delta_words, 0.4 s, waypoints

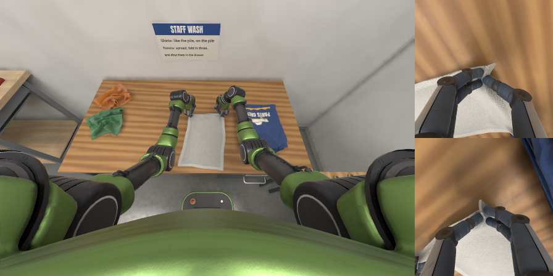R 97 787 588, 0 100 -1, 85 0 -53, 0, tips 0 -9 143, 12 7 144, -12 10 145. L -114 787 588, 0 100 0, 53 0 85, 0, tips 0 6 141, 12 -8 145, -12 -8 145. Base. Head 0 63. Camera 1663, 0 89 45, 100 0 0

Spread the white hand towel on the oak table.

R near 1 tipaway 0 close 1t500518491i500486493m500484493 L right 0t500485492i500514494m500514493 B549501500 E498501
